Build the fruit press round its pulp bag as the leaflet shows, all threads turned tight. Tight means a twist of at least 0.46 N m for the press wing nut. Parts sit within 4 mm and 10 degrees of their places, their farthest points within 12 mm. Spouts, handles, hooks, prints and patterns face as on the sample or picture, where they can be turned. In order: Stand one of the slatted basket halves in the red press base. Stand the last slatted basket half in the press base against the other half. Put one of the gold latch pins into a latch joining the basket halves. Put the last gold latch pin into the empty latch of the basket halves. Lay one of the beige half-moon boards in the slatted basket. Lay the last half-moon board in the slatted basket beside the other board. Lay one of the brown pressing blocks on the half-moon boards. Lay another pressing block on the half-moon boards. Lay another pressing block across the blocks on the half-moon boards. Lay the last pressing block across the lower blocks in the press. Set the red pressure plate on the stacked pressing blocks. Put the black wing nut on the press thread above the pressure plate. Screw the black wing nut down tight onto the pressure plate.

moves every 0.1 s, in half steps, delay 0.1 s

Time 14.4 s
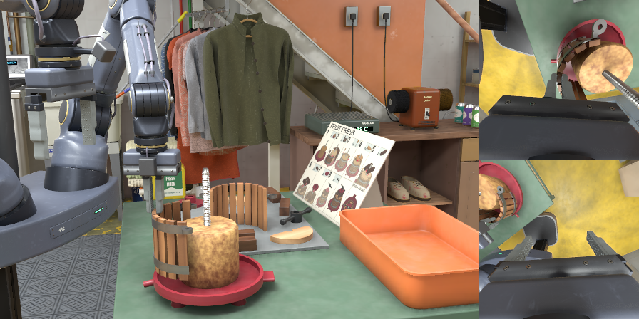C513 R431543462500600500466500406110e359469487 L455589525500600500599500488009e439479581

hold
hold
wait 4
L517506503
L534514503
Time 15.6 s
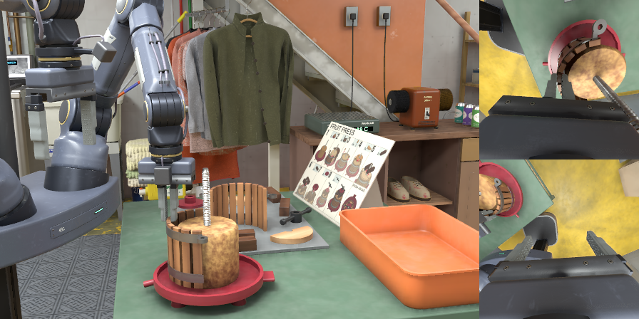C513 R431543462500600500466500406110e359469487 L463595525500600500599500488009e444483579

hold
hold
hold
hold
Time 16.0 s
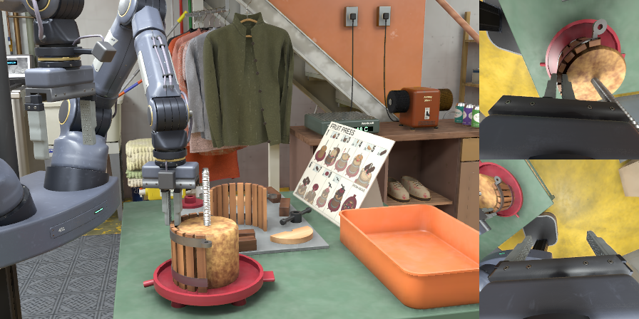C513 R431543462500600500466500406110e359469487 L464596525500600500599500488020e444484579

hold
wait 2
L499484504
L499468510500506500500
L501466533500518500500
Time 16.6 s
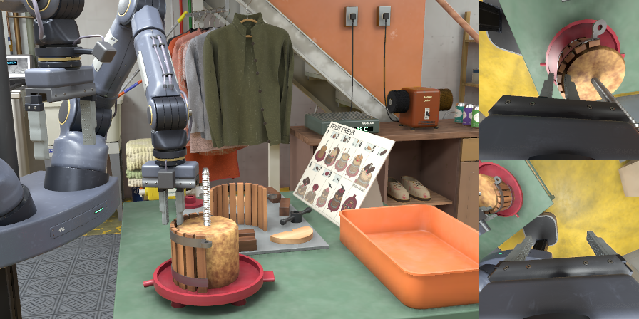C513 R431543462500600500466500406110e359469487 L464594526500600500599500487020e443482581

L504476558500528500500
L505484579500536500500e503482571
L505490591500538500500e503484576
L510496598500538500500e498486578
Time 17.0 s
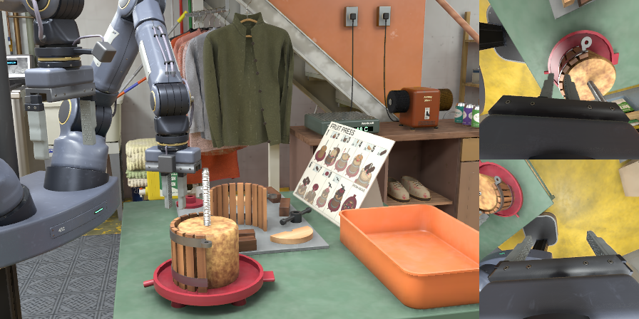C513 R431543462500600500466500406110e359469487 L465590539500600500594500465020e443478595

L511498596500538500500
L518498598500538500500
L524496595500538500500
L528498591503538500500
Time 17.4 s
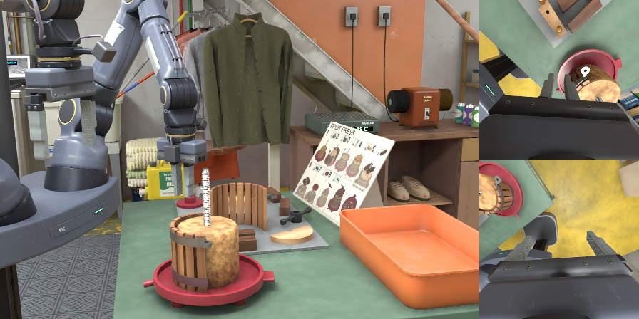C513 R431543462500600500466500406110e359469487 L469589560500600500580500440020e441476611

L532498589503538500511
L536496591500538500500
L542494591500538500500
L545494588500540500500
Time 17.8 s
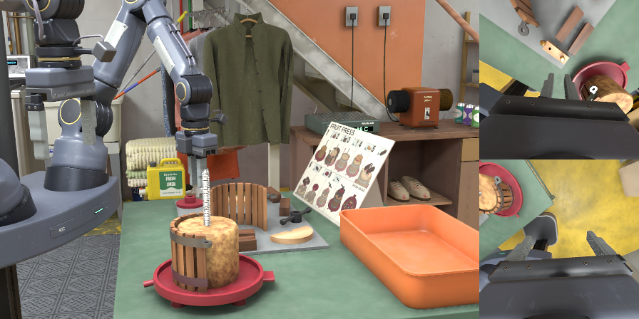C513 R431543462500600500466500406110e359469487 L476589580500600500560500420020e438476623

L545496585500540500500
L546496586501538499500
L544496584501538499500
L544496584500538500500
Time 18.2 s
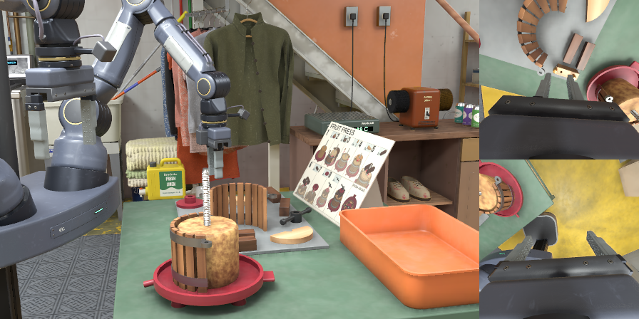C513 R431543462500600500466500406110e359469487 L488588601500600500531500405031e437477630

L544496586500538500500
L544500584501538499500
L539506574501538499500e514520528
L527512555500532500500
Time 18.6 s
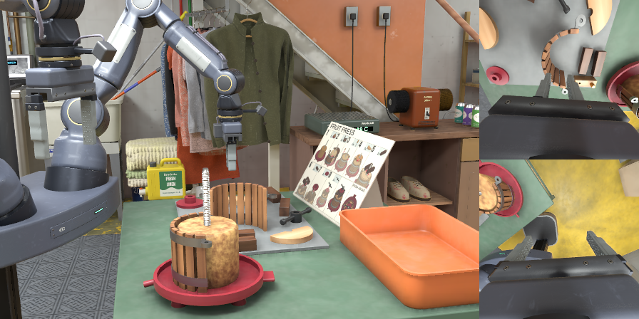C513 R431543462500600500466500406110e359469487 L496588617500600500507500400031e439480636

L518514538500524500500
L508508517501512499500
L501502504501504499500
hold
